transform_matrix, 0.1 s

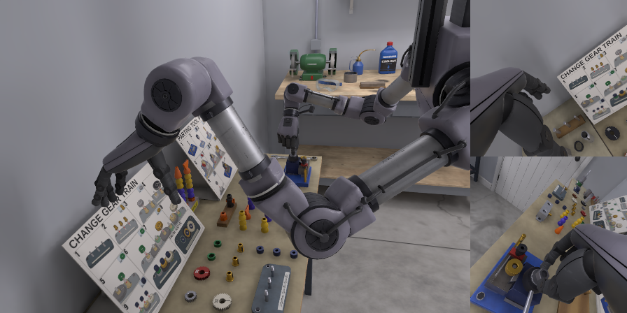R 453 -419 116, 0 0 -100, 4 100 0, 4, tips 16 34 124, 22 60 125, 5 45 63, -12 43 56, -28 40 51. L 593 424 437, 0 0 -100, -100 0 0, 96, tips 15 12 123, 26 -105 124, 5 -106 125, -16 -106 122, -40 -102 103. Base. Camera 272 868 759, 28 -85 -45, -96 -28 -8
right matrix: -0.999 0.039 0.000 0.453 0.039 0.999 0.002 -0.419 0.000 0.002 -1.000 0.116; gripper: 0.004; thumb: 0.016 0.034 0.124; index: 0.022 0.060 0.125; middle: 0.005 0.045 0.063; ring: -0.012 0.043 0.056; little: -0.028 0.040 0.051
left matrix: 0.000 -1.000 0.000 0.593 -1.000 0.000 0.000 0.424 0.000 0.000 -1.000 0.437; gripper: 0.096; thumb: 0.015 0.012 0.123; index: 0.026 -0.105 0.124; middle: 0.005 -0.106 0.125; ring: -0.016 -0.106 0.122; little: -0.040 -0.102 0.103
base: 0.000 0.000 0.000

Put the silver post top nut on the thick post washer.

right matrix: -0.999 0.039 0.000 0.452 0.039 0.999 0.001 -0.418 0.000 0.001 -1.000 0.118; gripper: 0.000; thumb: 0.018 0.045 0.121; index: 0.021 0.050 0.122; little: -0.028 0.041 0.051
left matrix: 0.000 -1.000 0.000 0.593 -1.000 0.000 0.000 0.425 0.000 0.000 -1.000 0.437
